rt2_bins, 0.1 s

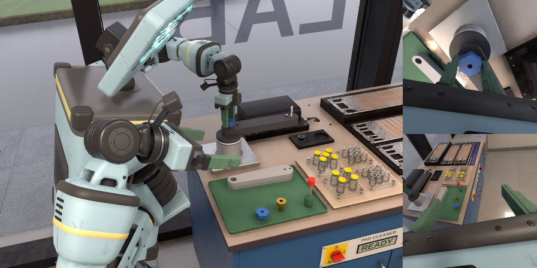R 135 -365 449, 90 10 -42, 13 -99 4, 110. L 438 158 158, 0 0 -100, 82 57 0, 38. Base. Camera -124 -922 860, 33 78 -52, 91 -42 -5

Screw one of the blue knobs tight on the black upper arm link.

0 128 128 128 128 128 128 0 128 128 128 128 128 85 189 128 128 128
